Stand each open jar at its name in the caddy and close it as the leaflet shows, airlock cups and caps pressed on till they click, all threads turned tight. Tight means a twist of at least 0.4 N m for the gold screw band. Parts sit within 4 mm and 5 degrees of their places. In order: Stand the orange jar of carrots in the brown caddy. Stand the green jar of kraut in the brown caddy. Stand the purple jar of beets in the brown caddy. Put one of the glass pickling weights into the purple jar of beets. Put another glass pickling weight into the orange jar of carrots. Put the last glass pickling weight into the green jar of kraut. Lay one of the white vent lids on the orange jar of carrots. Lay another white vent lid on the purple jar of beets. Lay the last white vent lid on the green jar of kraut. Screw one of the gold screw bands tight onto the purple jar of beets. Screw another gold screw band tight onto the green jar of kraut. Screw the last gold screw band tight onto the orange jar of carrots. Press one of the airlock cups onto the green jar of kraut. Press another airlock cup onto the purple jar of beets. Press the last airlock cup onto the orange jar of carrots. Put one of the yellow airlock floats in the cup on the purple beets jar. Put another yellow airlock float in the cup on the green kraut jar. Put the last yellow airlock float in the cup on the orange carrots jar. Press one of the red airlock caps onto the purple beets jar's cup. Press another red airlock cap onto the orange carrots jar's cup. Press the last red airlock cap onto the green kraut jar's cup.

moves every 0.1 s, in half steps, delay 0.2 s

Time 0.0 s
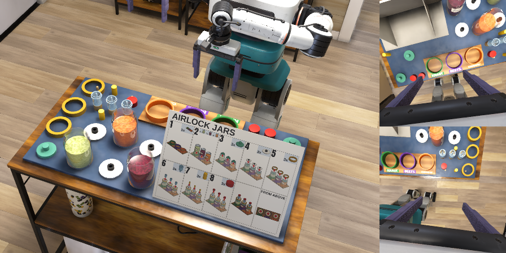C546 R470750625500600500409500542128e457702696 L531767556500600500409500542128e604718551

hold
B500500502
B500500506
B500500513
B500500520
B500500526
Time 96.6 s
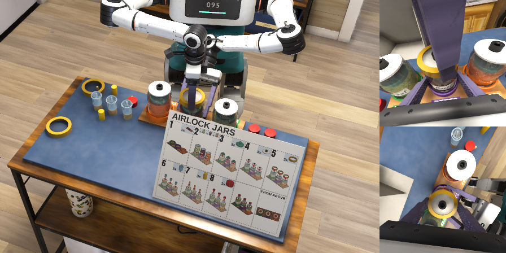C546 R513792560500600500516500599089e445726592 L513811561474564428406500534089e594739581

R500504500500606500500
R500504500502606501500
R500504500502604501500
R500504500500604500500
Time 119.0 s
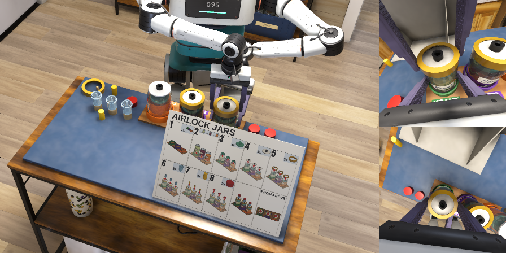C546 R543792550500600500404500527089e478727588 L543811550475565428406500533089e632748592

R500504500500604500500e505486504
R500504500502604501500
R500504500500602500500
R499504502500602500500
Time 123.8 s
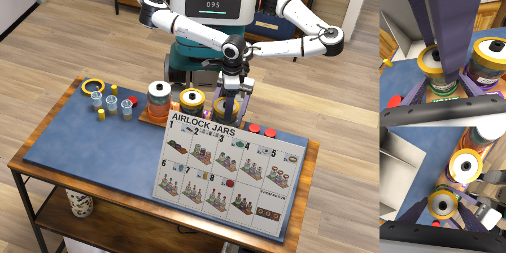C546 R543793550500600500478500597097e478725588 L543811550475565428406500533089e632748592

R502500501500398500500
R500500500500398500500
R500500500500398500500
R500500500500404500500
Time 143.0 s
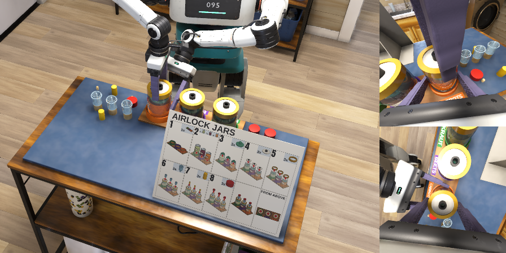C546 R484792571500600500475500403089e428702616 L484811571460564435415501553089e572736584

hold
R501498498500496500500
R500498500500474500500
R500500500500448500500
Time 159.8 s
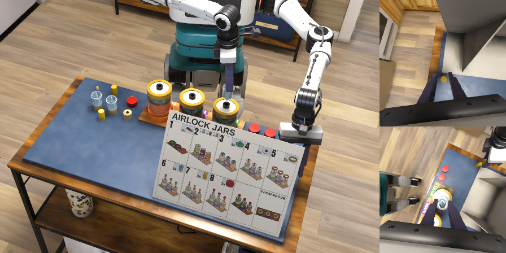C546 R543766550512599499493500400033e476706597 L596808491497594466400500508037e620744586

R499522502
R500520500
R500520500
R498520499
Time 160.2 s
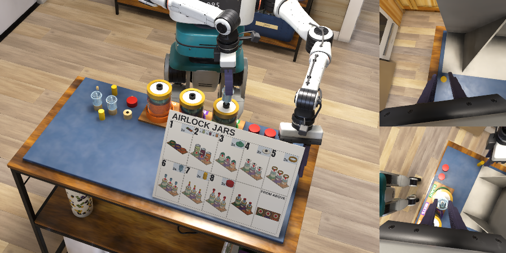C546 R543772550512599499493500400033e475707596 L596808492498594466400500508037e620744586

R498520499
R500520500
R500522500
R500526500 L501502498
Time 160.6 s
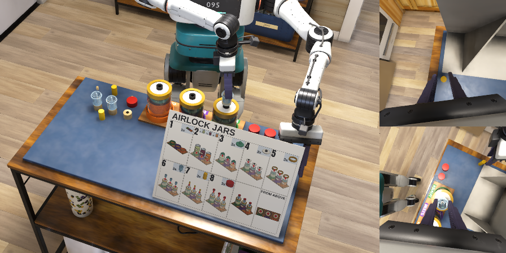C546 R543774550512599499493500400033e475708595 L596808492498594466400500508037e620744586

R500526500
R498526499
hold
R498522499
R498516499
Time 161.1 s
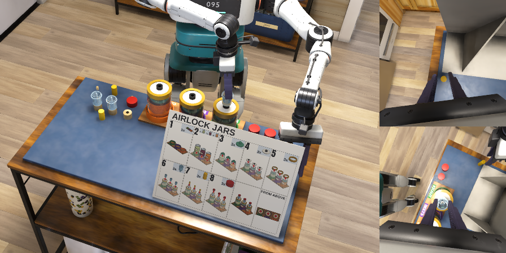C546 R543775550512599498492499400033e474709595 L596808492498594466400500508037e620744586

R498508499
R497500501
R497498501
R498496499
hold
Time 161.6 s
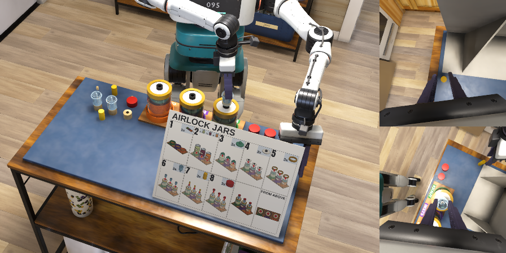C546 R543775550512599499493500400033e474708595 L596809491497594466400500508037e620744586

hold
R499496502
hold
hold
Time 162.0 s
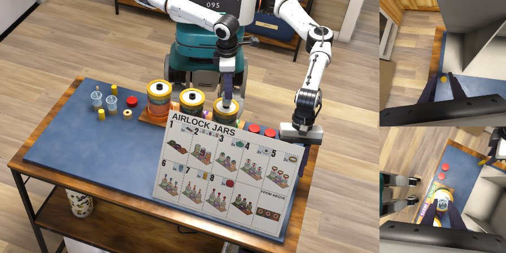C546 R543775550512599499493500400033e475709595 L596808491497594466400500508037e620744586

R497498501
R497500501500500500513
R500502500
R500502500
hold
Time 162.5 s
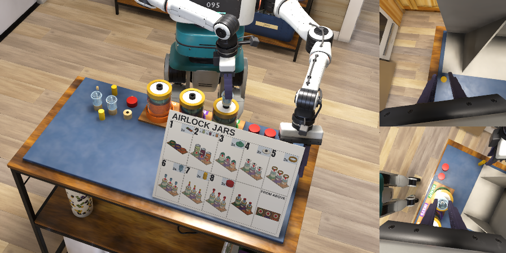C546 R543775550512599499493499400033e474708595 L596808491497594466400500508037e620744586

hold
hold
R500498500
R500490500
R497478501
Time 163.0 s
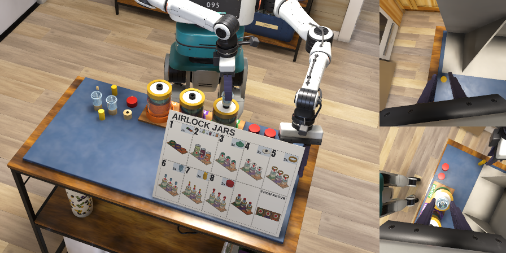C546 R543775550512599499493500400046e475708595 L596808491498594466400500508037e620744586

R490462505
R475452506499500502504
R440466513
R410488519501500503500
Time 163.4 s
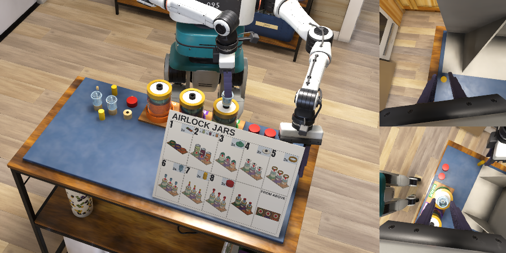C546 R542768550512599499493500400046e473705597 L596808491497594466400500508037e620744586

R395504522
R394512524501500504500
R395518527502500505500
R396522525502500505500e418500535
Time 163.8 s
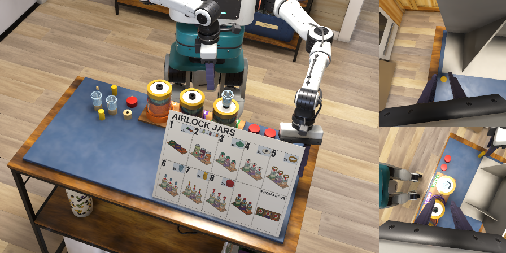C546 R525766554511599498493499400050e458703600 L596808491497594466400500508037e620744586

R396526525502500505500
R396528525502500505500
R396530523501500504500
R398532524501500504500
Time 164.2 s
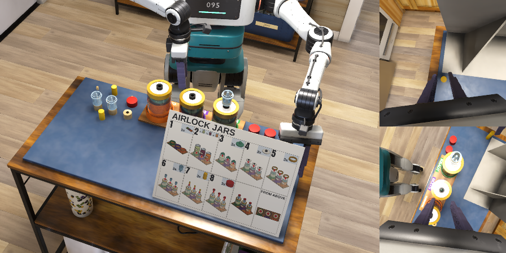C546 R499771560507600499492500400050e434704610 L596808491497594466400500508037e620744586

R398532524502500505500
R398534524502500505500
R398536524501500504500
R401538522501500504500e446532551
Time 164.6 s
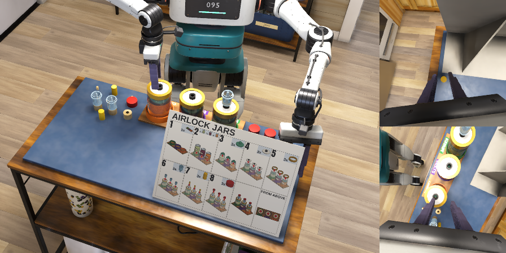C546 R476779565505600499493500400050e417711619 L596808491497594466400500508037e620744586

R401542522502500505500
R403544521500500506500
R412546522e457556544
R423546520501500504500e465554539
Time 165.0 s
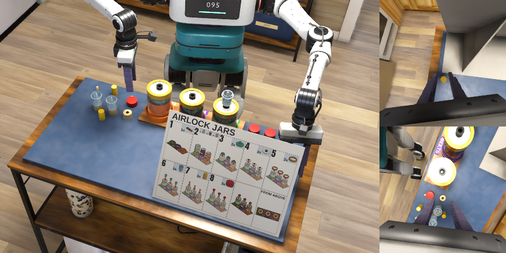C546 R454788570502600500493500400050e405720631 L596808491497594466400500508037e620744586

R449542512
R477534505
R493520502
R498510499
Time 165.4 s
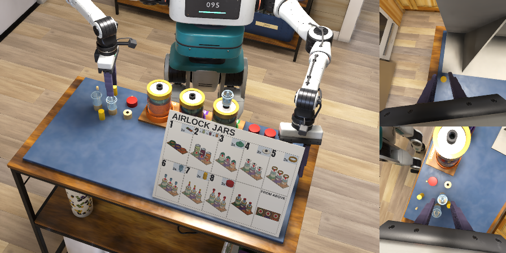C546 R440796573500600499493499400050e400728637 L596808492498594466400500508037e620744586

hold
R500500500
hold
hold
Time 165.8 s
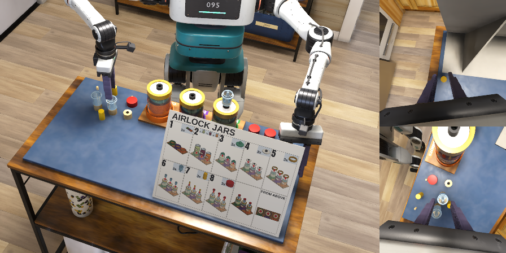C546 R439799573500600500493500400050e400729637 L596808491498594466400500508037e620744586

R500504500
R503510499
R502524501
R502534501e498520495
R500530500501502498500
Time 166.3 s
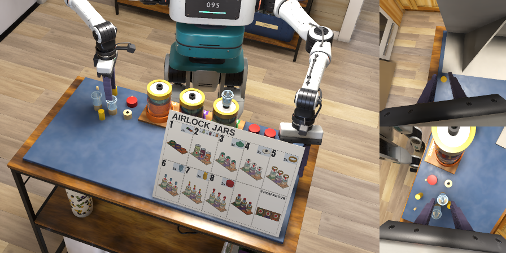C546 R439802573500600500493500400050e400730637 L596808491498594466400500508037e620744586

R500520500
R498510499500500500500
R500504500
hold
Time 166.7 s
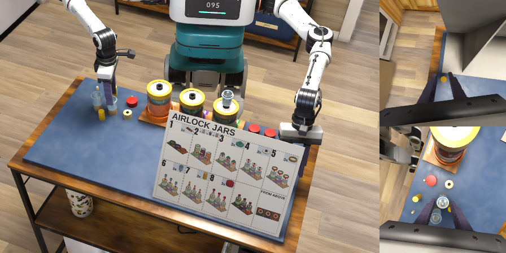C546 R439807573500600500492500400050e399732636 L596808491498594466400500508037e620744586

hold
R500500500500500500471
hold
hold
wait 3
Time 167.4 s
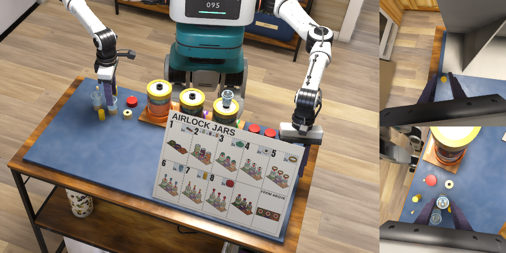C546 R439807573500600500492500400034e399732636 L596808491498594466400500508037e620744586

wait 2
R500494500
R500482500
R500458500
R503436499
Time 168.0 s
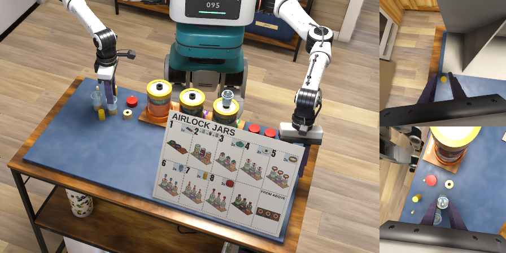C546 R439806573500600500492500400033e399732636 L596808491498594466400500508037e620744586

R514416496
R527408495
R545410493
R561416490e534446465
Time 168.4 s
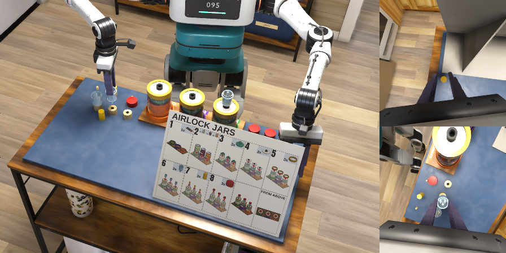C546 R441790573500600500492500400033e401727635 L596808491498594466400500508037e620744586

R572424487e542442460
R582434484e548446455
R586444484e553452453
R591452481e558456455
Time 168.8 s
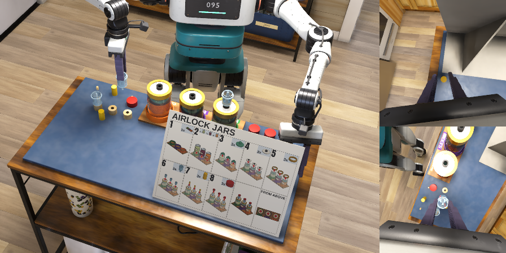C546 R453774571500600500492500400033e407718629 L596808491498594466400500508037e620744586

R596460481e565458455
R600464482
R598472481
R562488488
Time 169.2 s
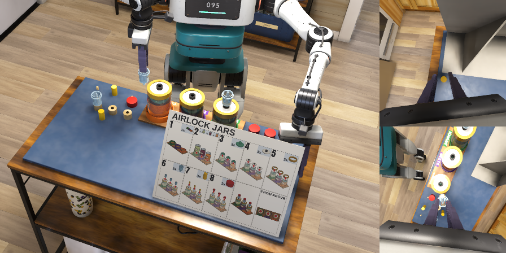C546 R473763567500600501492501400021e421707618 L596808491498594466400500508037e620744586

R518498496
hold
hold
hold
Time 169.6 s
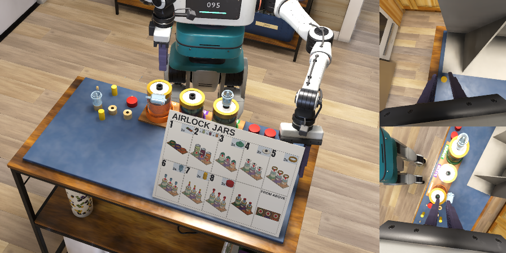C546 R487759564499600501492500400021e431703612 L596808491497594466400500508037e620744586

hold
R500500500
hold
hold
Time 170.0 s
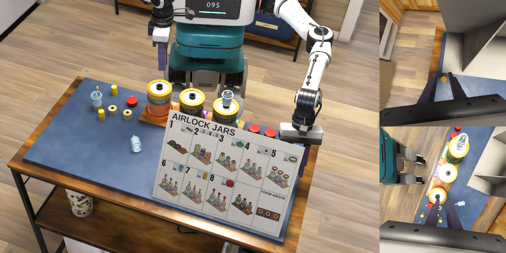C546 R487759564500600500492500400021e430703613 L596808491497594466400500508037e620744586

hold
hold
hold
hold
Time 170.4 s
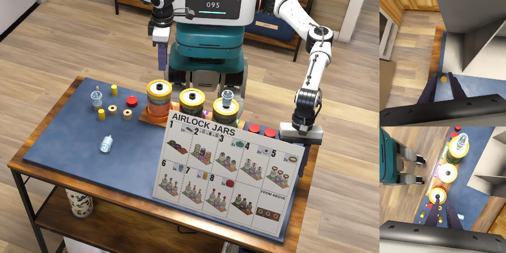C546 R487759564500600500492500400021e430703613 L596808491498594466400500508037e620744586

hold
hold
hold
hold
